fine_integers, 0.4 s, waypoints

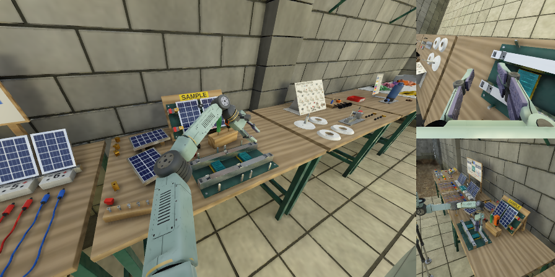R 691 -528 995, -34 -67 -66, -37 74 -56, 47. Base. Head -26 32. Camera 236 -39 1366, 76 -37 -53, -44 -90 0
69106,-52777,99515,3239,-24819,9343,4724,0,0,0,-4539,5645

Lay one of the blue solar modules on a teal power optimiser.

77721,-51040,109604,6952,-19100,14165,4727,-21,23,3,-4539,5645
